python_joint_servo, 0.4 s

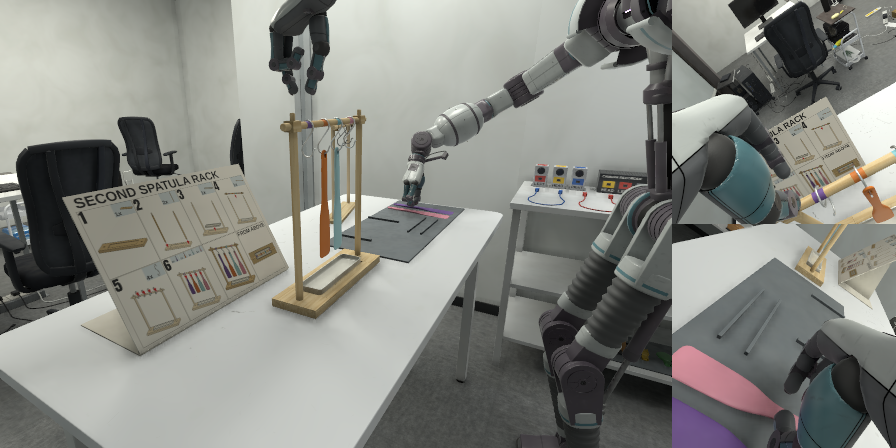R joints 51 68 -71 92 113 -45 -75, 539 -376 33, 0 3 -100, 25 97 3, 10, tips 24 37 133, 26 80 135, 8 54 93. L joints 98 70 -80 107 75 -64 28, 694 375 450, 0 0 -100, -98 19 0, 7, tips 22 -38 153, 24 -77 155, 8 -54 93. Torso joints 551. Base. Camera 420 1089 420, 27 -91 -30, -96 -28 -1
right.servo_j([0.891, 1.181, -1.237, 1.609, 1.964, -0.781, -1.311])
right.gripper.move(0.010)
right.move_thumb(0.024, 0.037, 0.133)
right.move_index(0.026, 0.080, 0.135)
right.move_middle(0.008, 0.054, 0.093)
left.servo_j([1.719, 1.229, -1.397, 1.869, 1.302, -1.125, 0.496])
left.gripper.move(0.007)
left.move_thumb(0.022, -0.038, 0.153)
left.move_index(0.024, -0.077, 0.155)
left.move_middle(0.008, -0.054, 0.093)
torso.move(0.551)
base.move(0.000, 0.000, 0.000)

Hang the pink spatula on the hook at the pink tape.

right.servo_j([0.884, 1.177, -1.237, 1.603, 1.963, -0.776, -1.318])
right.move_index(0.026, 0.080, 0.136)
left.gripper.move(0.006)
left.move_thumb(0.022, -0.039, 0.153)
left.move_middle(0.008, -0.055, 0.093)
